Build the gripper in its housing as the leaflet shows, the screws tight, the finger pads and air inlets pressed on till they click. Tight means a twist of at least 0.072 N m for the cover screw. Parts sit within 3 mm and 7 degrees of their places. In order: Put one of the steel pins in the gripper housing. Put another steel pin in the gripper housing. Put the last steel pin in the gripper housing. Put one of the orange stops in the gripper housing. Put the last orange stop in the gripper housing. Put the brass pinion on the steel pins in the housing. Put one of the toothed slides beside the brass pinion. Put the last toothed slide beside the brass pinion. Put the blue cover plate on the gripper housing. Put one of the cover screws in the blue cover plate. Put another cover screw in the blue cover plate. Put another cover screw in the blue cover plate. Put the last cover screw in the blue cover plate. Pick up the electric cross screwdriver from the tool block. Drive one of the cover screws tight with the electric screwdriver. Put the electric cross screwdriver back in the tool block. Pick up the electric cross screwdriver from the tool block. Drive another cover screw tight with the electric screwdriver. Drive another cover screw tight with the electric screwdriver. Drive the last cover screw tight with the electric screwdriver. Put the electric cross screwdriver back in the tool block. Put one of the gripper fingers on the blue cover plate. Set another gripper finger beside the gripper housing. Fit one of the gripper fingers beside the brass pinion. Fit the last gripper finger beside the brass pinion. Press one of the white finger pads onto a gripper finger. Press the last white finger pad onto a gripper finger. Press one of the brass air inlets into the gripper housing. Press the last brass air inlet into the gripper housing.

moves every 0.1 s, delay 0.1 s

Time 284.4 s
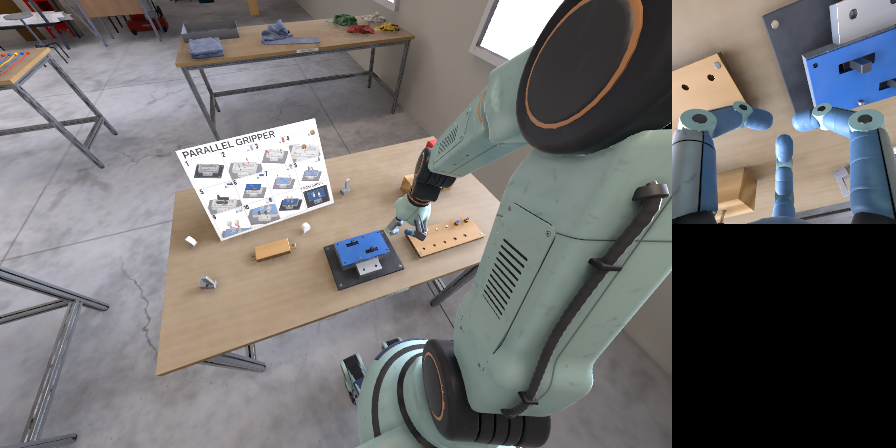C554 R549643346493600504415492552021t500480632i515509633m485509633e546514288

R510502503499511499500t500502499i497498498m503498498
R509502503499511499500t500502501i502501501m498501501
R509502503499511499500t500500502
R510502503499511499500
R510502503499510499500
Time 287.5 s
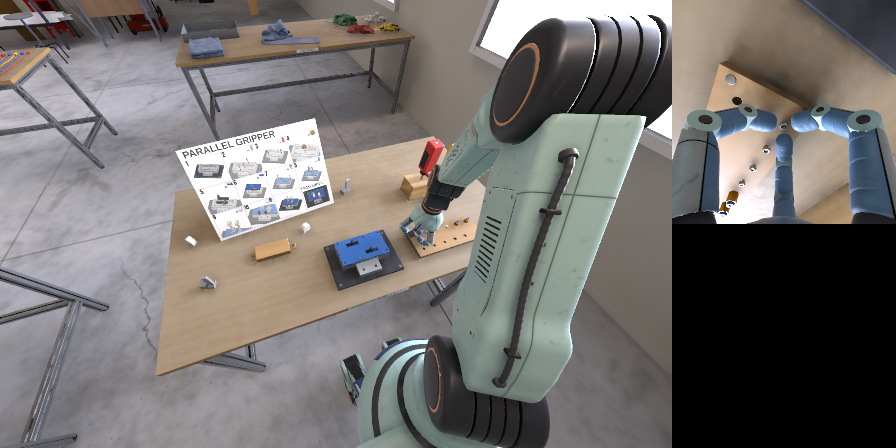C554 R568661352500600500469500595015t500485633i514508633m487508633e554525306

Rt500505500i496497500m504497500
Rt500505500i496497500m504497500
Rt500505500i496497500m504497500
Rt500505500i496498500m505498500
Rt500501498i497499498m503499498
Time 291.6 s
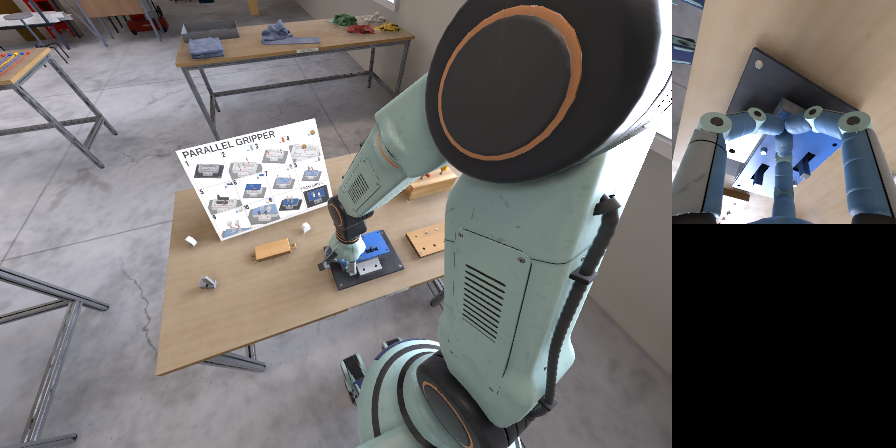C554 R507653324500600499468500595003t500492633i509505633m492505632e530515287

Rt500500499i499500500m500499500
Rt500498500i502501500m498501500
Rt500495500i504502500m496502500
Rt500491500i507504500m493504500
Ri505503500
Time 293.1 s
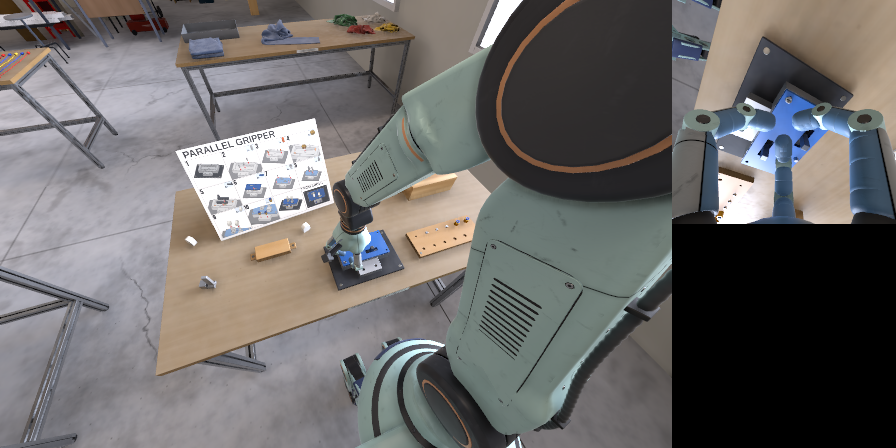C554 R511644326499600499468500595019t500482633i516508633m485508633e535512280

R543502520
R547501521
R548501521
R547502521
R547502521
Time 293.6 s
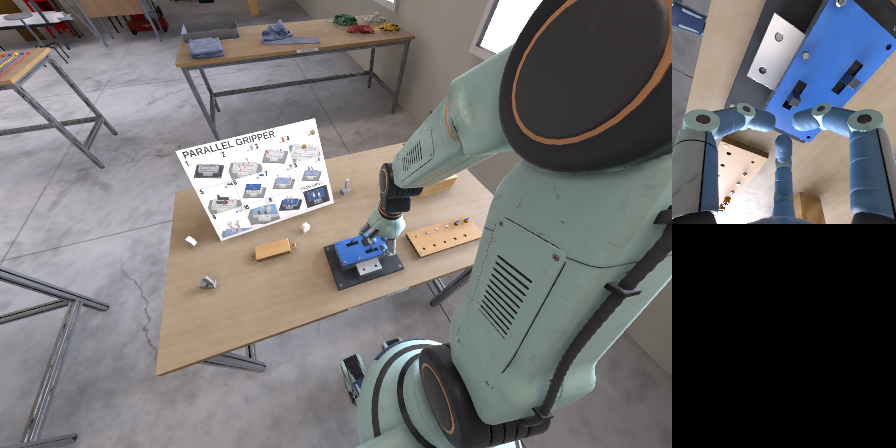C554 R535645336499600499468501595019t500482633i516508633m485508633e540513284

R548502521
R548502521
R548502522
R547502521
R545502520
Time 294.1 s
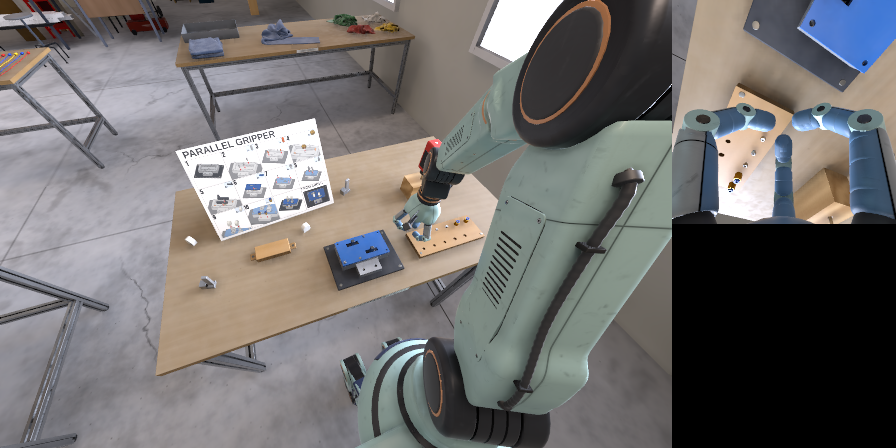C554 R561645348498600499468501595019t500482633i516508633m485508633e548516292

R540502518
R531501514
R519506509
R507516503
R501521501
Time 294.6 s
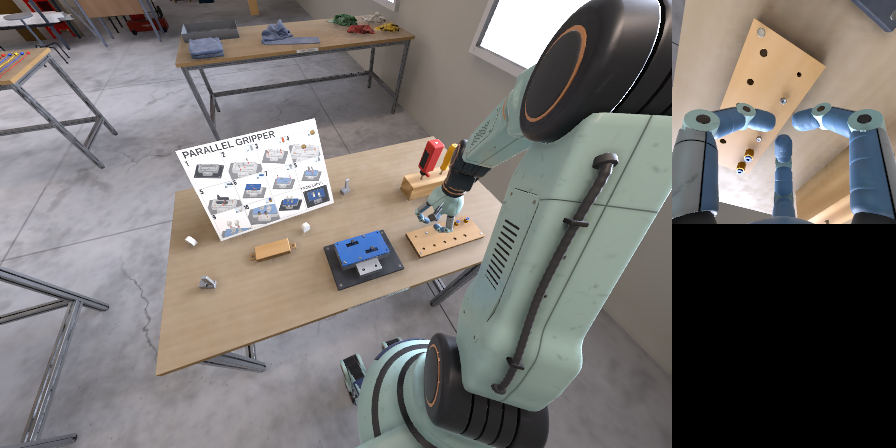C554 R578648355499600499468501595019t500482633i516508633m485508633e556521300

R500519500
R500513500
hold
hold
hold
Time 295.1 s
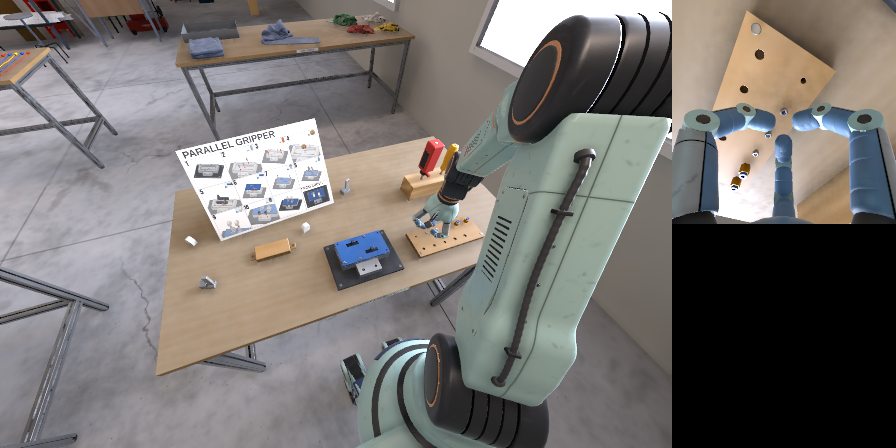C554 R578655355499600499468501595019t500482633i516508633m485508633e558525305

R499506499501501499500
R499512499
R499514499
R500513500
R500508499
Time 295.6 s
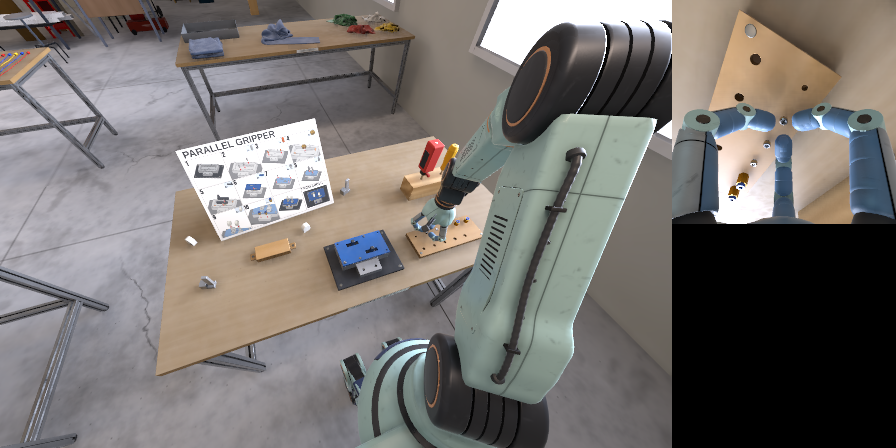C554 R577660355500600500469500595019t500482633i516508633m485508633e558526307

hold
hold
hold
Rt500505500i495498500m505498500
hold
Rt500505500i495498500
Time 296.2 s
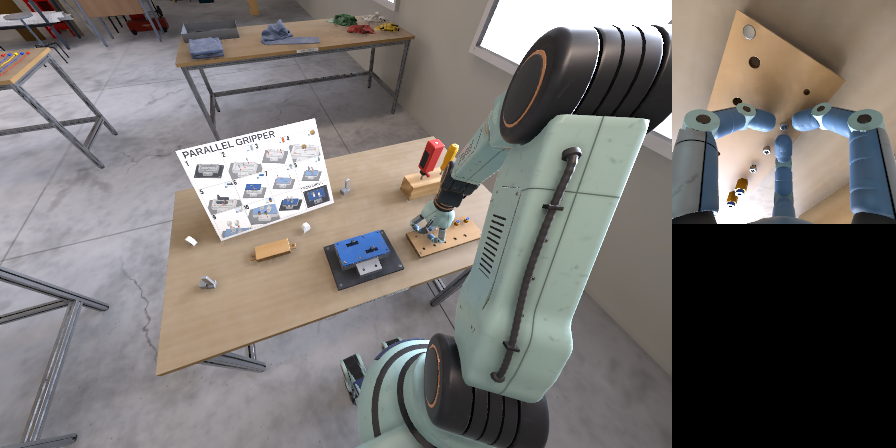C554 R577661354500600500469500595018t500483633i515508633m485508633e559527308

Rt500504500i495497500m504497500
Rt500504500i495497500m504497500
Rt500504500i495497500m504497500
Rt500505500i495497500m505498500
Rt500501499i497498498m503499498
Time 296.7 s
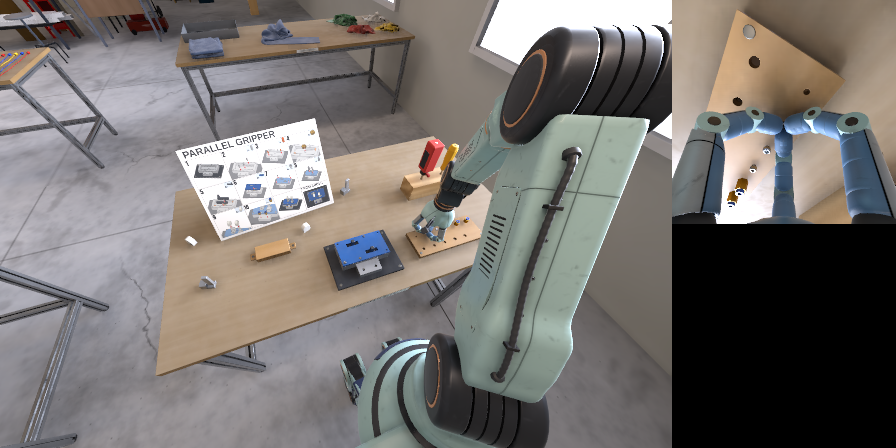C554 R577661355500600500469500595003t500490633i508505634m491505633e559527308

Rt500503497i495497495m505497495
hold
hold
R500496500m504498497
R500490500
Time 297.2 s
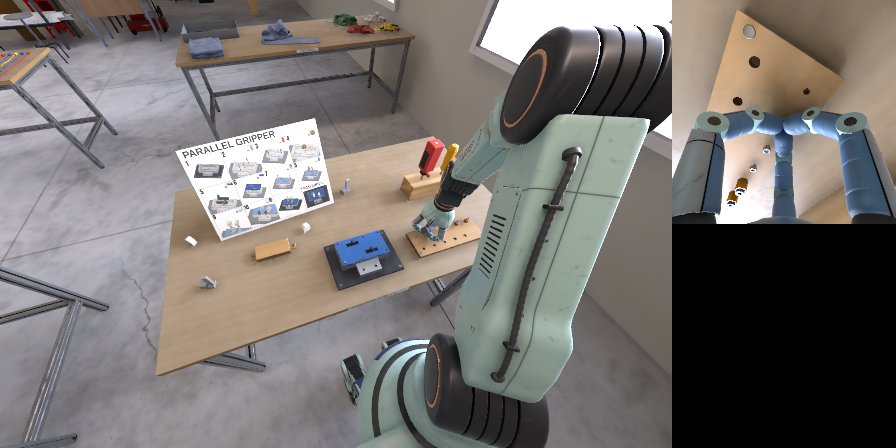C554 R577661354500600500469500595003t500490633i507504633m492505633e559527308

R500484501
R500480500
R499478500
R495479499
R482484497
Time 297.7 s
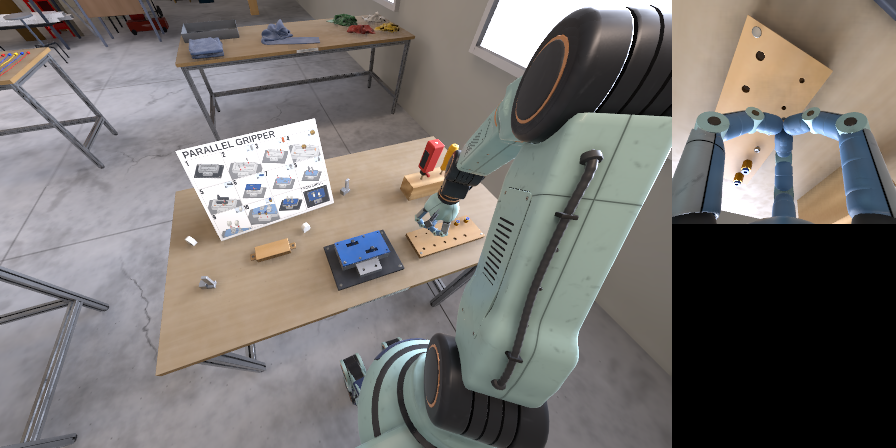C554 R577651355500600500469500595003t500490633i507504633m492505633e556522301

R469490494
R457493492
R450494490
R448495489
R447495489
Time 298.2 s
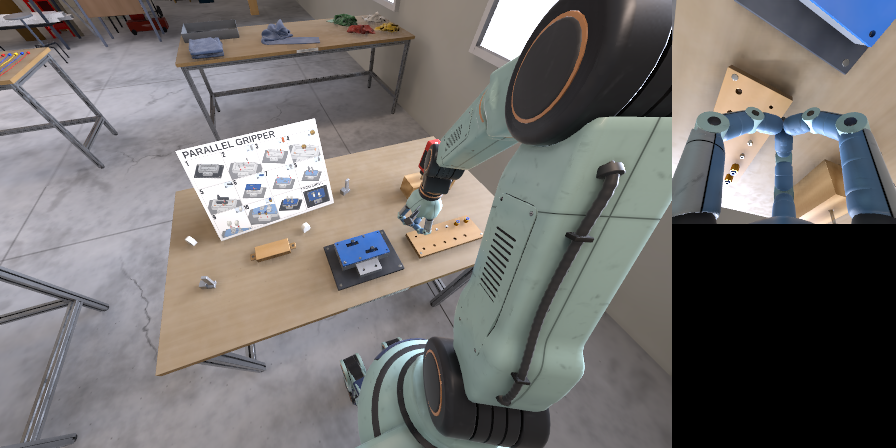C554 R559646351501600500469500595003t500490633i507504633m492505633e548518295

R447495489
R447496490
R447496489
R446496489
R447496490
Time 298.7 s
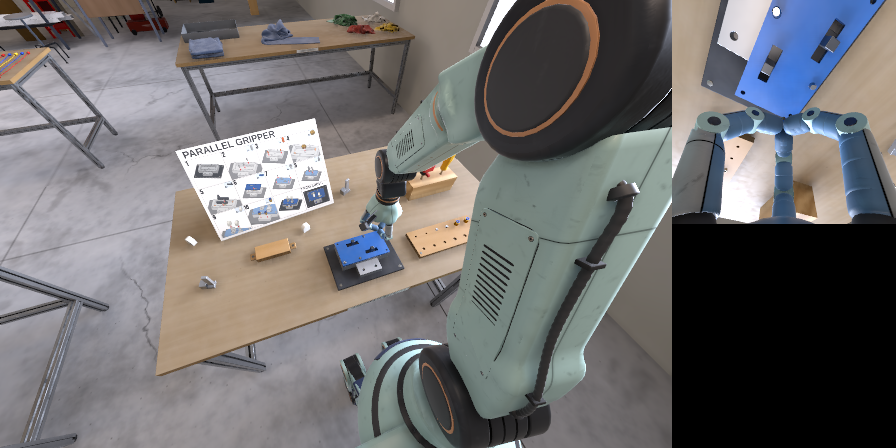C554 R530643346501600500469500595003t500490633i507504633m492505633e539515289

R448496490
R454497491i496498497m504497497
R463499493
R477505496
R490512498
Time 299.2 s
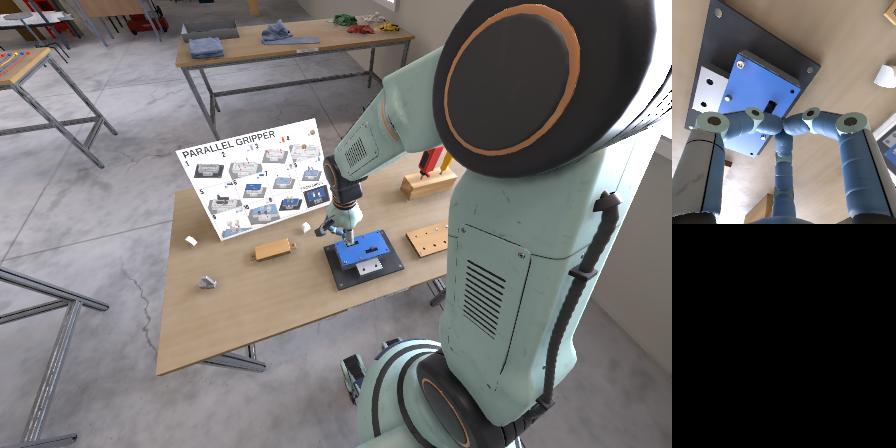C554 R504641341501600501469500595003t500490633i507504633m492505633e531516288

R497515500
R499515501
R500510500500500501500
hold
hold
